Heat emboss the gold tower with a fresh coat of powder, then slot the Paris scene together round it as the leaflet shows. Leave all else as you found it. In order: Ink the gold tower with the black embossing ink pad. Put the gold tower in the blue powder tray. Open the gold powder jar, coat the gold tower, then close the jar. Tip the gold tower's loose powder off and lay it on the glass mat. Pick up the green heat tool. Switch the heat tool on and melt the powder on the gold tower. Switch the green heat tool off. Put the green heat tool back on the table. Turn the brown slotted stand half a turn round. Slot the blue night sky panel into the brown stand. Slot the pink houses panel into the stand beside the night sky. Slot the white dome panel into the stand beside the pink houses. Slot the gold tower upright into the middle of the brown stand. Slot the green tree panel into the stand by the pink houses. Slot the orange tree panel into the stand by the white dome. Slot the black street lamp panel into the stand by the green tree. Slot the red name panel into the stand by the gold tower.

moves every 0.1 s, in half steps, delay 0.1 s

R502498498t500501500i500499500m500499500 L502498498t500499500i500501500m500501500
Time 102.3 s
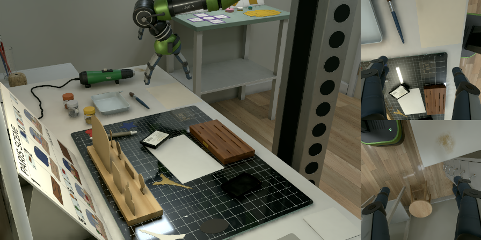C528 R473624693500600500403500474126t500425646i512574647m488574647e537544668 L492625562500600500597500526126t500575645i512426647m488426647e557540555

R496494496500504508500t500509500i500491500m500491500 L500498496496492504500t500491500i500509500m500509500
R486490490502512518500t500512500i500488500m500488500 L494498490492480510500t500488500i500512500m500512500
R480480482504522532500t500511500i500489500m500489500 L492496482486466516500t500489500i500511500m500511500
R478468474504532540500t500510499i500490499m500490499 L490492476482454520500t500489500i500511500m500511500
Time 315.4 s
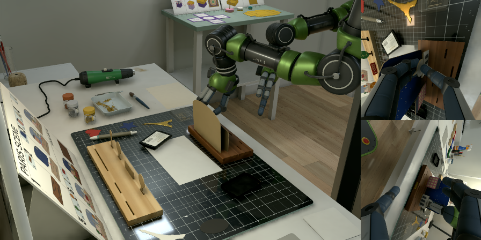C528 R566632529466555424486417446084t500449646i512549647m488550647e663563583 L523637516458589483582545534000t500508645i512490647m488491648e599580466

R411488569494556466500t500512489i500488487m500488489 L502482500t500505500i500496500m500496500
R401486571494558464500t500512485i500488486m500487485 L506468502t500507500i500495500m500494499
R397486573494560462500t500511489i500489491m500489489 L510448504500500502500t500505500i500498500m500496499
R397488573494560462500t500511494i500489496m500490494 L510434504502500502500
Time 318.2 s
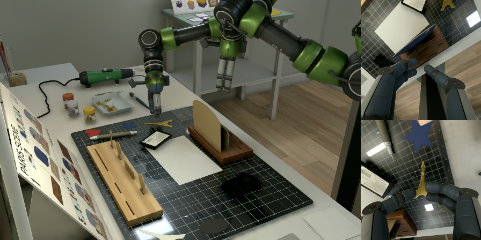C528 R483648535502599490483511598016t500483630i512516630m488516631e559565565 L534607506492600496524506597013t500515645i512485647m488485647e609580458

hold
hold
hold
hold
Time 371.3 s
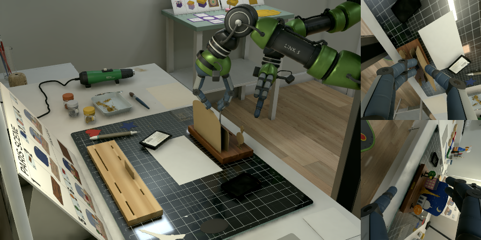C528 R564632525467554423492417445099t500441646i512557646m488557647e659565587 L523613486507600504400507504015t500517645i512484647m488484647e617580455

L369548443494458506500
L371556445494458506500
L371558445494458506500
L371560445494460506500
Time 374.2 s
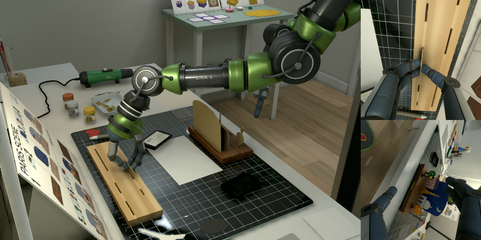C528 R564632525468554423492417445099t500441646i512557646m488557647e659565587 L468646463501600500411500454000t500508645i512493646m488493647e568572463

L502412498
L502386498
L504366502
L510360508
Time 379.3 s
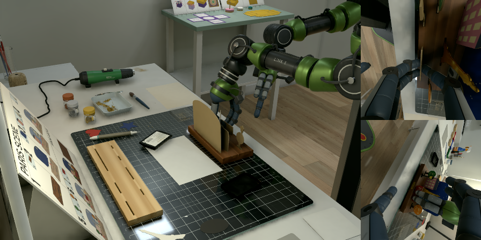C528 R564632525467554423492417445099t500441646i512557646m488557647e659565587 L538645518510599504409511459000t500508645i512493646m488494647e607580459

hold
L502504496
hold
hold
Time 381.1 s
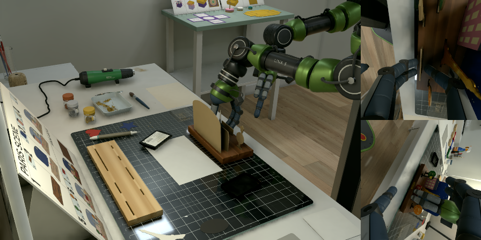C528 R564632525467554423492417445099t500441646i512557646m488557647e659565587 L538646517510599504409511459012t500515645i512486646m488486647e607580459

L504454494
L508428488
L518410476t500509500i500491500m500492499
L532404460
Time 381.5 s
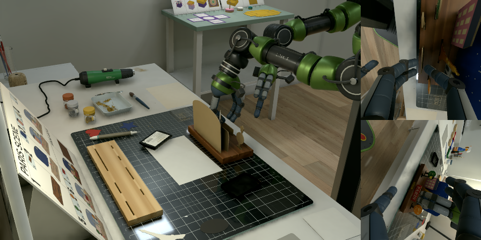C528 R564632525467554423492417445099t500441646i512557646m488557647e659565587 L539637516510599505409511459012t500515645i512486646m488485647e608580458

L547408442500500500500m500493500
L557414429
L563422419
L567424417m500499500
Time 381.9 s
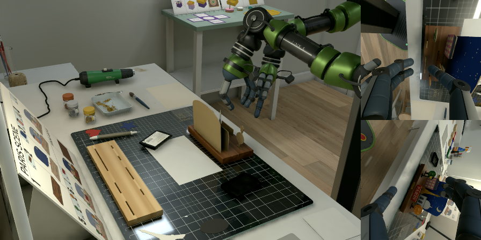C528 R564632525467554423492417445099t500441646i512557646m488557647e659565587 L546621507509599505409510459029t500524645i512477646m488478647e615580451

L563430421
L555438431
L538456448
L522476472
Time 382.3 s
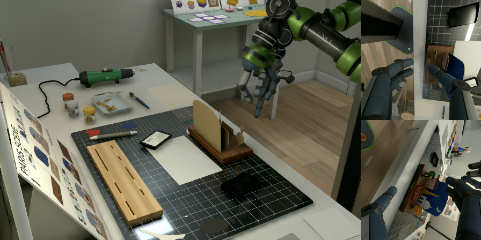C528 R564632525467554423492417445099t500441646i512557646m488557647e659565587 L557609493509599505409510459030t500524645i512477647m488477646e626577441

hold
hold
hold
hold
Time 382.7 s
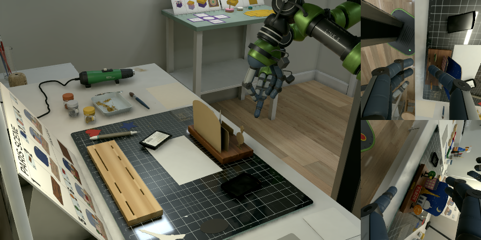C528 R564632525467554423492417445099t500441646i512557646m488557647e659565587 L559607491509599505409511459030t500524645i512477647m488477646e628575438

hold
hold
hold
hold
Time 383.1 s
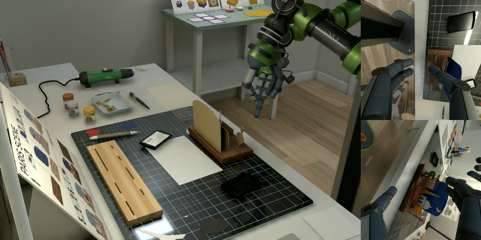C528 R564632525467554423492417445099t500441646i512557646m488557647e659565587 L559607491510599505409511459030t500524645i512477647m488477646e628576438

hold
hold
hold
hold
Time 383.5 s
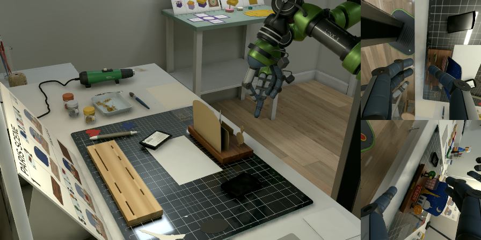C528 R564632525467554423492417445099t500441646i512557646m488557647e659565587 L559607491510599505409511459030t500524645i512477647m488477646e628576438

done
